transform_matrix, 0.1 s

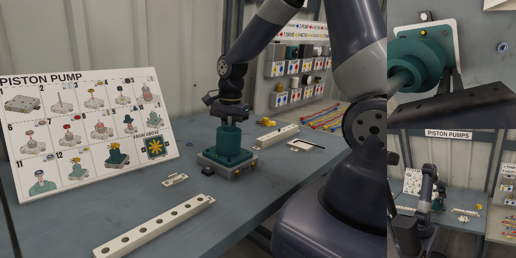R 448 -38 56, 0 0 -100, 99 16 0, 9. Base. Camera -19 519 352, 70 -62 -34, -66 -75 1
matrix: -0.162 0.987 0.000 0.448 0.987 0.162 0.002 -0.038 0.002 0.000 -1.000 0.056; gripper: 0.009
base: 0.000 0.000 0.000

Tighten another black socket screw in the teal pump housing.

matrix: -0.262 0.965 -0.001 0.449 0.965 0.262 0.002 -0.038 0.002 -0.001 -1.000 0.056; gripper: 0.023
